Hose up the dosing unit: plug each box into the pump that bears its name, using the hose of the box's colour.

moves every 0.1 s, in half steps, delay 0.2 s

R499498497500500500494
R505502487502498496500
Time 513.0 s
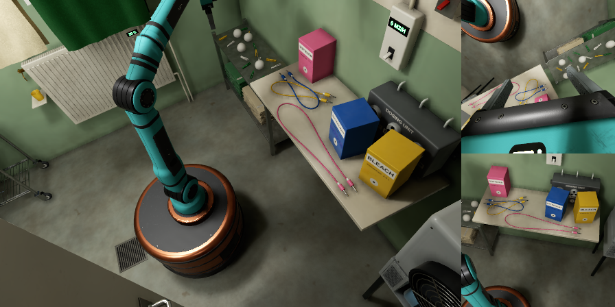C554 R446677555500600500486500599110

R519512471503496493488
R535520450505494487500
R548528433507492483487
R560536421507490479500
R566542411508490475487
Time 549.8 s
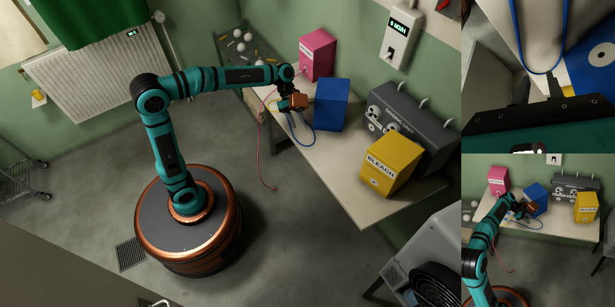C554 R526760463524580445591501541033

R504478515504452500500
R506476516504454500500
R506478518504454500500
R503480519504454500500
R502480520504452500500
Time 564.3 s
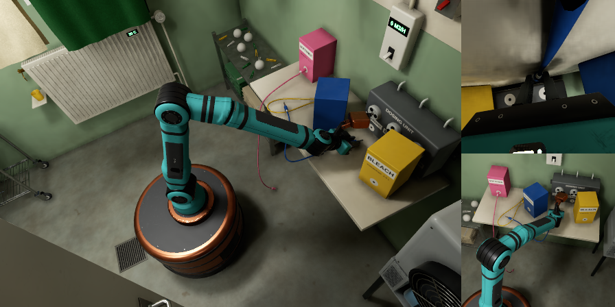C554 R582771441576556533460500592018

R498498499499500502493
R497480501504500502493
R497458501508500501500
R497434503512500503500
R497424503514500504500
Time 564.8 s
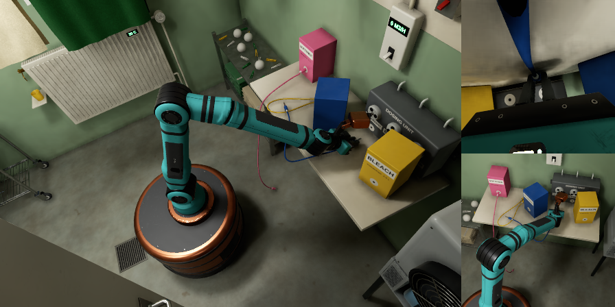C554 R582771441576556533460499592014

R497430503512500503500
R497442503510500502500
R497462503
R498476504504500500500
R499486502
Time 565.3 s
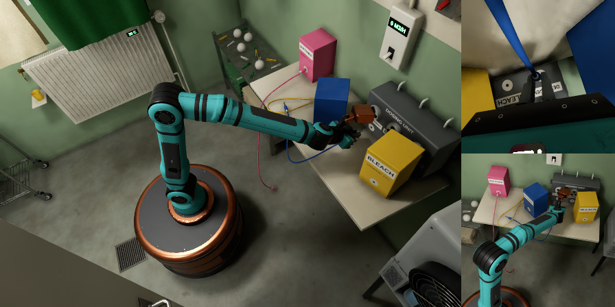C554 R582757441575555538460490591014

R497492501502500501500
hold
hold
hold
R514512508
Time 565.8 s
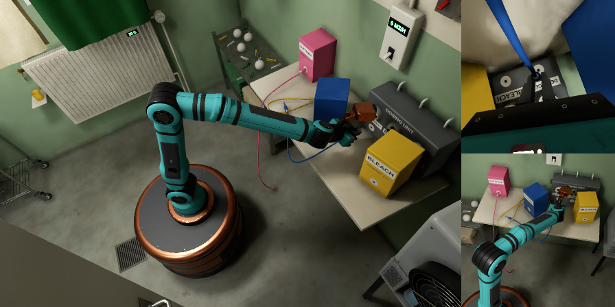C554 R582754441574554539461488591014

R529524514
R540532519
R539530516
R531518513
R528510512
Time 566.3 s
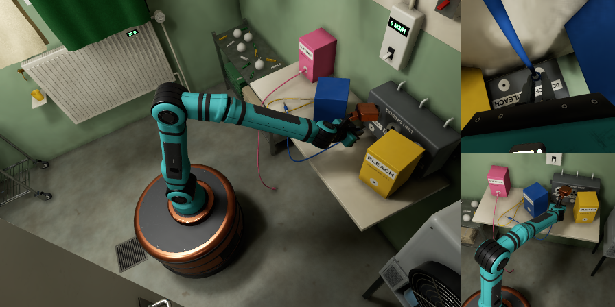C554 R586758443574554539460488591014

R523502512
R521498511
R519496510
R519496510
R518498510501500498500
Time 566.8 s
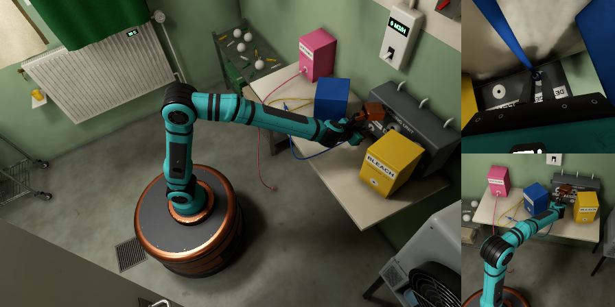C554 R592761446574554539461488591014

R516498509501500498513
hold
hold
hold
hold
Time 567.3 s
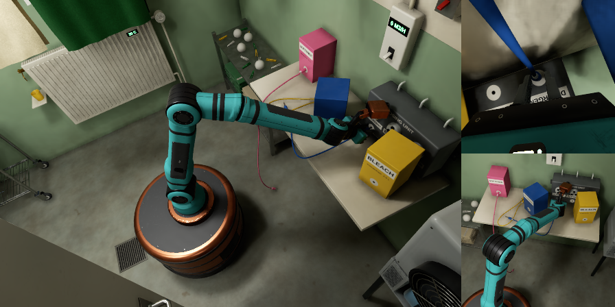C554 R596761448574554539460488591027

R493496497
R485496494
R479496493
R479496493
R484498496
hold
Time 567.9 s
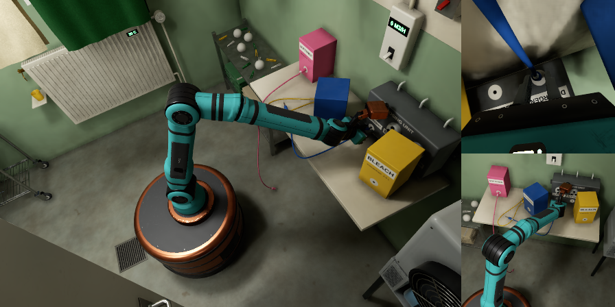C554 R595761447575554539461488591027

hold
hold
hold
R494496499500500500497
R488496497
R488498497500500500476
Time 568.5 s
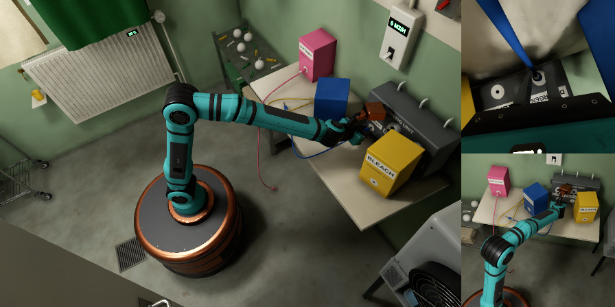C554 R593761446575554539460488591027

hold
hold
R498498499501500503500
R502498501514498508500
R507498503523498512500
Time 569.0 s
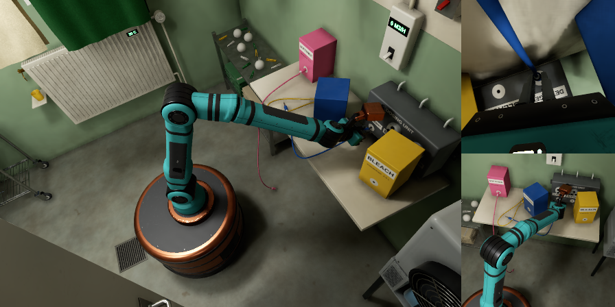C554 R592761446575553540460488591014

R511498505509500504500
R513498505485502494500
R512498507465502485500
R512498507463500484500
R514498508486500492500
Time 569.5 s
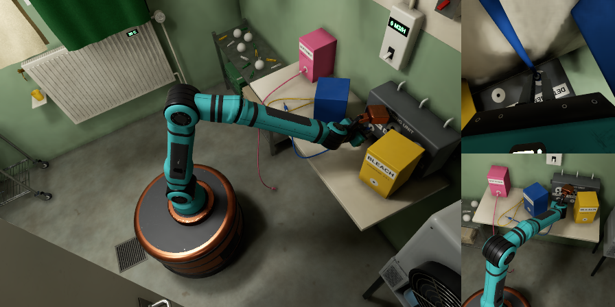C554 R593761446573554543460482590014

R516498509514500504500
R518498508534500512500
R518498508536500513500
R518498508514500504500
R518498510486502492500
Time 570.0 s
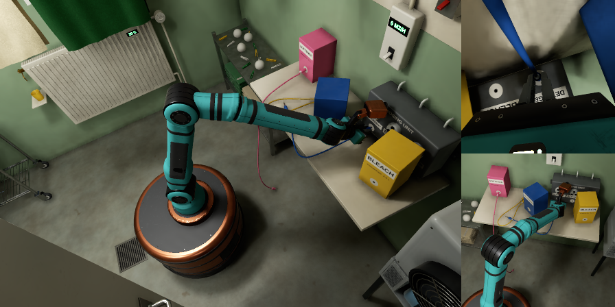C554 R594761447573555540460487591014

R516498509467502481500
R515498511465500481500
R516498509488500493500
R514498508512498503500
R507498505520498504500
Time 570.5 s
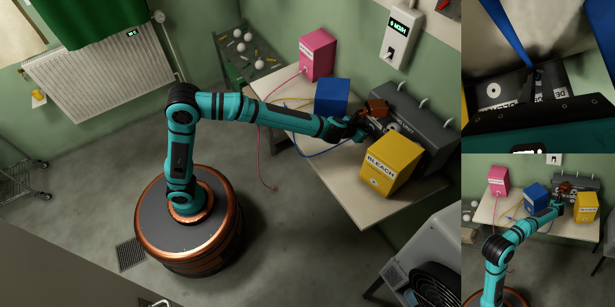C554 R596761447575555535461495592014

R498498499513500501500
hold
R497498501
hold
hold
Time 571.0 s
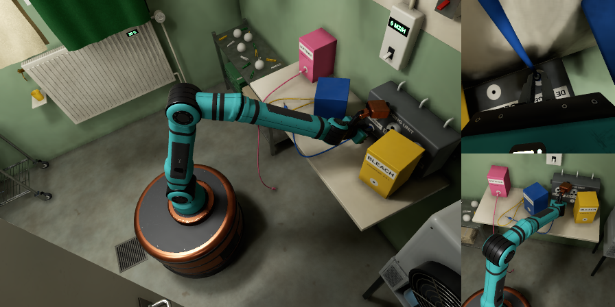C554 R596761447574554539460488591014

R497498501500500500519
hold
hold
hold
R491488496
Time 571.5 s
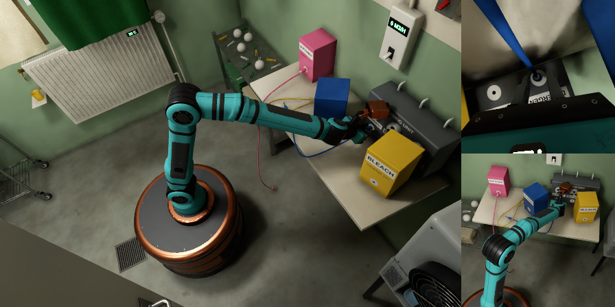C554 R595761447574554539461488591033

R478474491
R459462485498496499500
R438458482496490500500
R416466484491482501500
R394478488487474501500
R381488499484468502500
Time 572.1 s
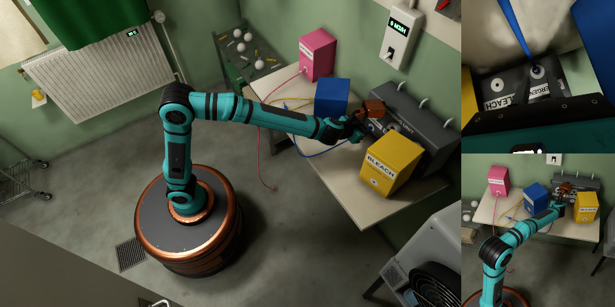C554 R590756445573555540458489590033

R374496516483464504500
R372500530485462504500
R372502539488462503500
R374502546491462505500
R375502553491460505500
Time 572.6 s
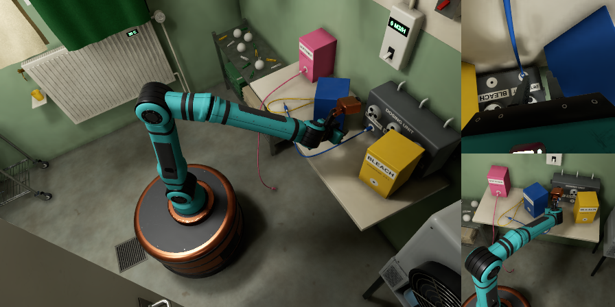C554 R565753446562560550439498579033

R378502561494460504500
R383500570497458503500
R396498582499456502500
R412496595502454501500
R427496604504454500500
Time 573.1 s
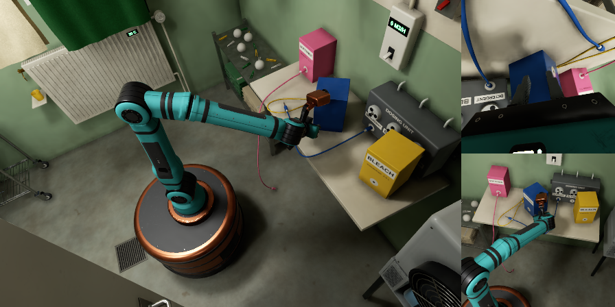C554 R538754457545565562419501558033

R442496610509456499500
R451496610509458499500
R458498608512458498500
R466502601512460498500
R470506591511464500500
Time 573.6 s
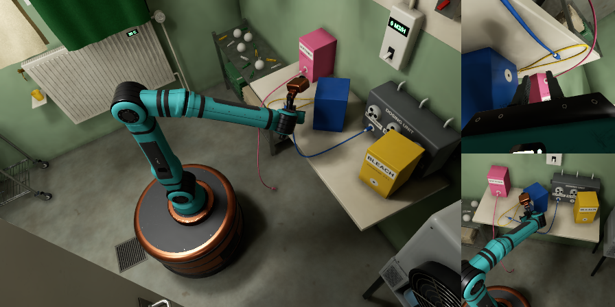C554 R523754479523563575404501529033

R476510577509470499500
R480512561506478501500
R486510542506484501500
R492506525504490500500
R495502513
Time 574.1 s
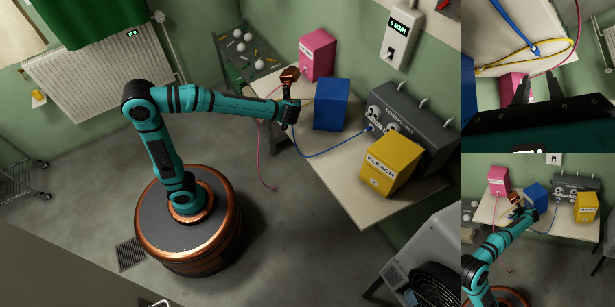C554 R516756498504558582400500504033

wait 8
R498498499
hold
hold
R500524500500490500493
R501550498500480500489
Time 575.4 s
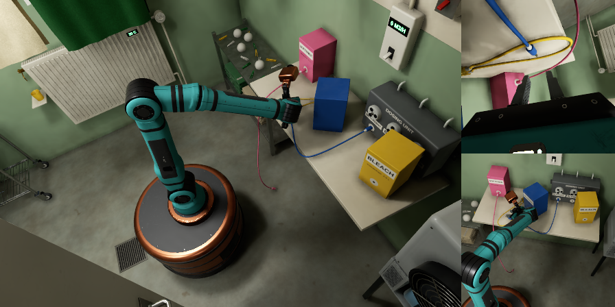C554 R515757501500556583400500500033

R503566499499478502500
R502560501499482502500
R497548501
R498538499
R498524499
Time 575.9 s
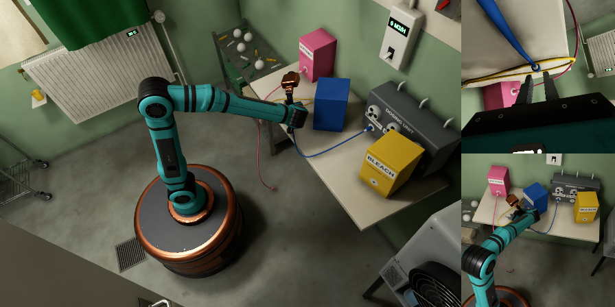C554 R516768501490556582401500488022

hold
hold
R498502499500500500478
hold
hold
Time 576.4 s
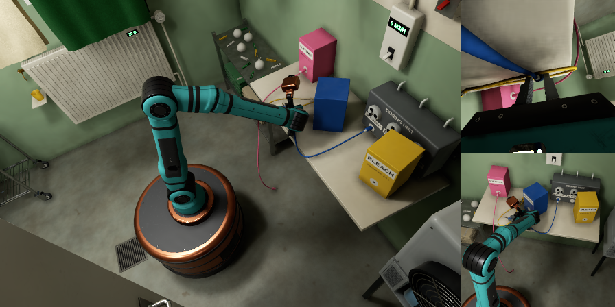C554 R516771501489556582401500487022

hold
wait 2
R498480499496506500500
R501460498494514499500
R503444497492526499500
R509448495492536499500
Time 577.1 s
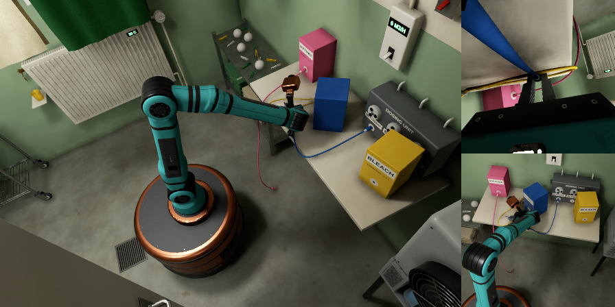C554 R516770501491556582401499489014

R512458492492544499500
R513468490492546499500
R511476489491546501500
R510480491491546501500
R510482491491546501500
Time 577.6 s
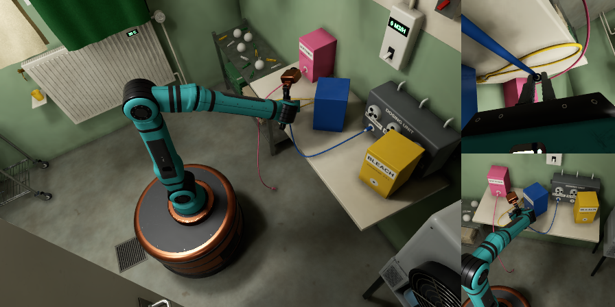C554 R519761500513562578402500517014

R509484489491546501500
R510486487492546503500
R509486489492546503500
R507488488493546501500
R507488488495546502500
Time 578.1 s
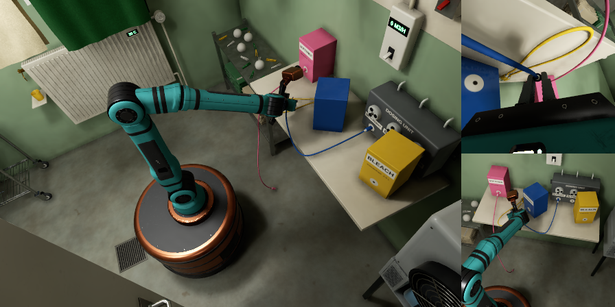C554 R521758497537567565413500550014

R507488488495546502500
R507488488497546503500
R505488487497546501500
R505488487497546501500
R505488487498544499500
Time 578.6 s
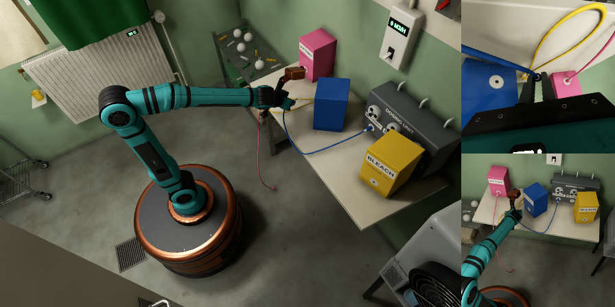C554 R523756495554570546436500577014

R505488487500542500500
R504490486500540500500
R504490486500540500500
R503490488501542498500
R502488486500544496500
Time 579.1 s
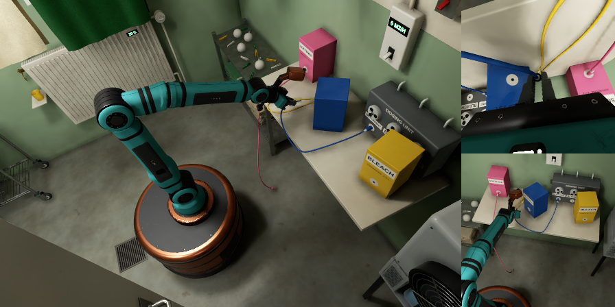C554 R524754492566571526463500593014

R502488486500546496500
R500488485501546494500
R500488485501548494500
R498490484499548491500
R498490484499546491500
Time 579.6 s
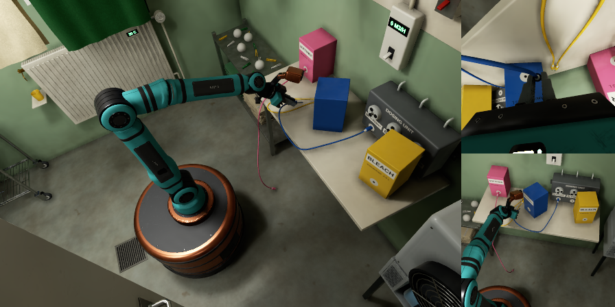C554 R525752490572569503495500600014

R497490486498546490500
R496490485498546490500
R495492487497546492500
R497494488497546492500
R497494488495546491500
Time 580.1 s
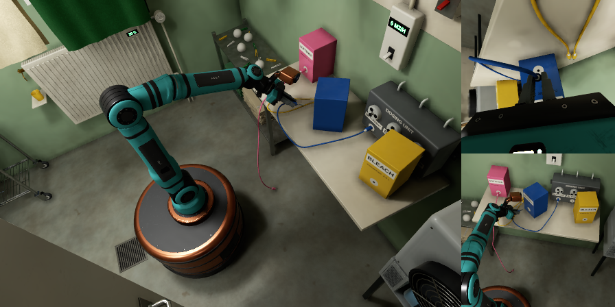C554 R525751487574564477530500595014

R500498489493546491500
R503502493493546491500
R509508495493542491500
R517512501494532493500
R522516505495522496500
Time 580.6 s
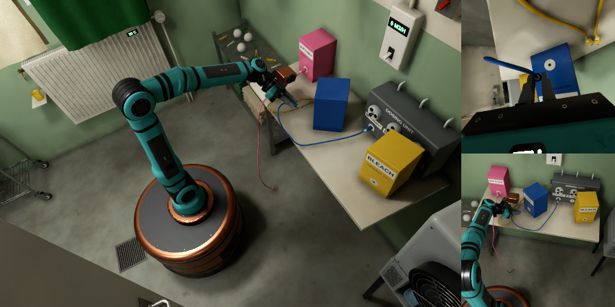C554 R525751484565558451560500580014

R517512505
R510506502500506500500
R503500499
R501498498
hold
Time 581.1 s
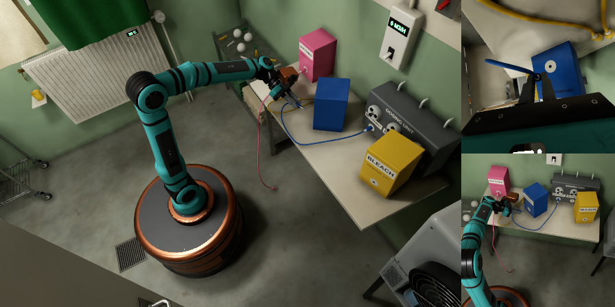C554 R529754485559555441570500571014

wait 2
R510512498501502498500
R519526495501504498500
R527536494
R527532494500504500500
R523520492
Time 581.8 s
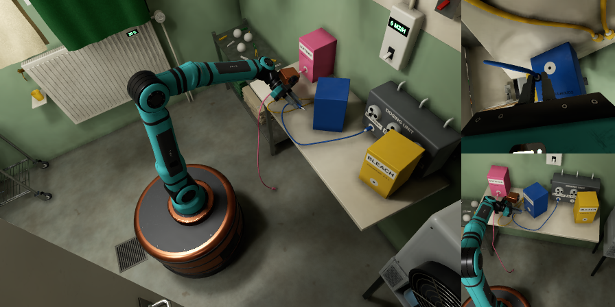C554 R530756485559555441571500570014

R523510492
R521502492
R519500491
R519498491
R522498490
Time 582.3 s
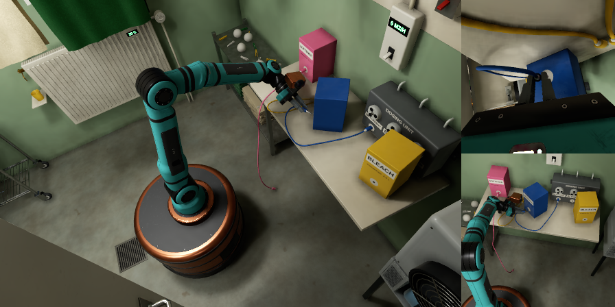C554 R536761484558555439572500569014

R524496491
R529496488
R539496486
R544496484
R549496482
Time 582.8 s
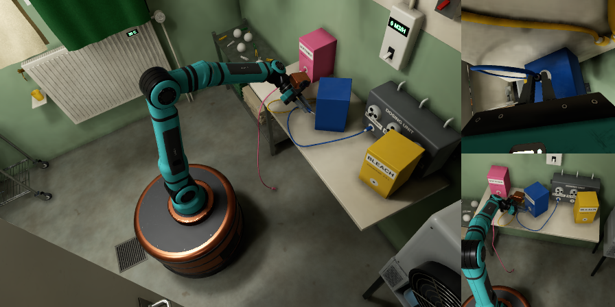C554 R541761483557555439573500568014

R552496479
R554496480
R549496482
R544496484501500498500
R537496485503500497500
